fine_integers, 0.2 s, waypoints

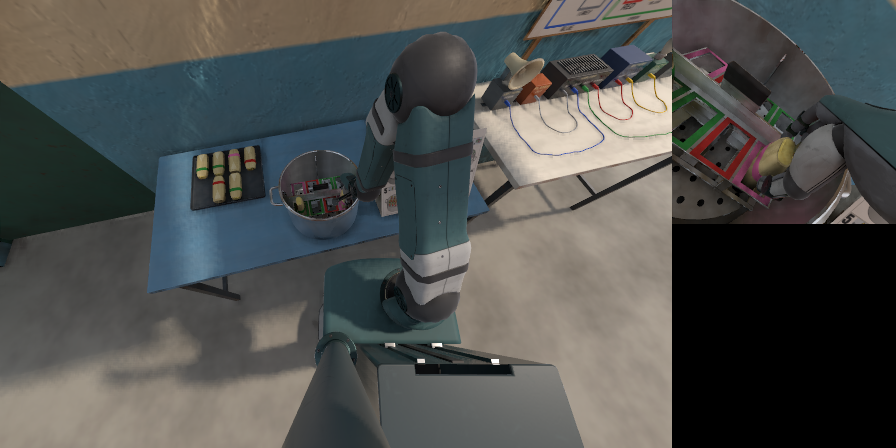R 447 142 160, -2 7 -100, 98 20 0, 34, tips 15 13 124, 15 81 125, 6 44 74. Base. Head 0 66. Camera 0 173 889, 41 0 -91, 0 -100 0
44708,14157,16032,-19472,-23876,-734,3450,1490,1264,12417,1500,8059,12537,609,4369,7417,0,0,0,37,11498

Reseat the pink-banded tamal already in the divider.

44619,14165,15893,-19503,-23879,-728,3467,1528,1330,12417,1502,8011,12539,610,4369,7379,-13,0,4,34,11498
